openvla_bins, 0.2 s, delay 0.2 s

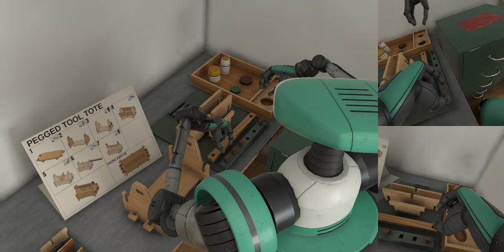R 295 -139 1474, -46 74 49, -66 -66 37, 28, tips 15 25 124, 21 68 125, 4 69 125, -12 69 122, -28 71 109. L 131 68 1369, 32 82 47, -60 56 -57, 20, tips 15 -23 124, 15 -71 125, 6 -43 75, -10 -40 66, -21 -39 60. Base. Camera 1131, 0 -71 -70

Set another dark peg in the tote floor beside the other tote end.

128 128 128 128 128 128 75 128 128 128 128 128 128 128 128 128 128 128 128 128 128 128 128 131 132 128 128 128 53 128 128 128 128 128 128 128 128 128 128 128 128 128 128 128 128 128 128
